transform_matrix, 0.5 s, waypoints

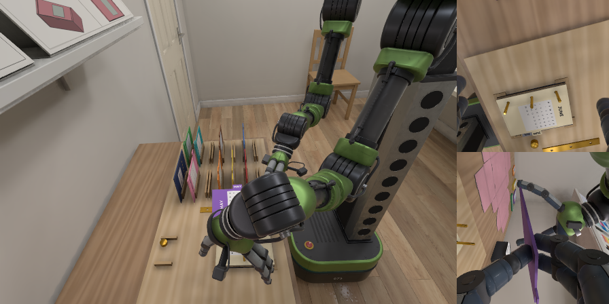R 438 389 990, 42 91 -1, -15 9 98, 0, tips 0 -7 145, 12 7 146, -12 7 146. L 526 558 963, 0 -2 -100, 94 -35 0, 126, tips 0 75 145, 12 -74 147, -12 -74 147. Base. Camera 505 800 1452, 4 -79 -62, -100 0 -7
right matrix: -0.894 -0.153 0.422 0.438 0.413 0.087 0.907 0.389 -0.175 0.984 -0.015 0.990; gripper: 0.000; thumb: 0.000 -0.007 0.145; index: 0.012 0.007 0.146; middle: -0.012 0.007 0.146
left matrix: 0.348 0.937 -0.002 0.526 0.937 -0.348 -0.019 0.558 -0.019 0.004 -1.000 0.963; gripper: 0.126; thumb: 0.000 0.075 0.145; index: 0.012 -0.074 0.147; middle: -0.012 -0.074 0.147
base: 0.000 0.000 0.000

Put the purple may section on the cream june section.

right matrix: -0.873 -0.101 0.477 0.444 0.476 0.035 0.879 0.403 -0.105 0.994 0.018 0.901; thumb: 0.000 0.012 0.134; index: 0.012 -0.009 0.139; middle: -0.012 -0.009 0.138
left matrix: 0.348 0.937 -0.003 0.526 0.937 -0.348 -0.019 0.558 -0.019 0.004 -1.000 0.963
